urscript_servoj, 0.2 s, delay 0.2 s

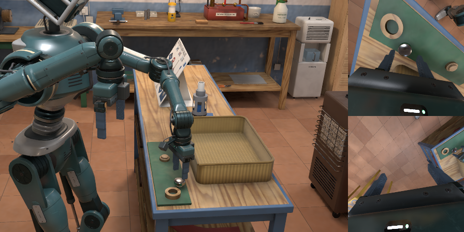R joints 124 69 -97 94 -76 114 -153, 411 -405 417, 0 0 -100, 0 100 0, 110. L joints 78 2 -101 62 -96 75 -76, 510 -18 69, 0 1 -100, -68 73 1, 58. Torso joints 476. Base. Camera 814 -1334 899, -23 88 -41, 96 27 4
servoj([2.1573, 1.2055, -1.6890, 1.6366, -1.3239, 1.9836, -2.6713]) # right
rq_move(0) # right
servoj([1.3584, 0.0402, -1.7688, 1.0752, -1.6763, 1.3009, -1.3232]) # left
rq_move(122) # left
set_torso([0.476])
set_base([0.000, 0.000, 0.0000])

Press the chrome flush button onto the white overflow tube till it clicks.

servoj([1.3452, 0.0217, -1.7736, 1.0482, -1.6839, 1.2873, -1.3281]) # left
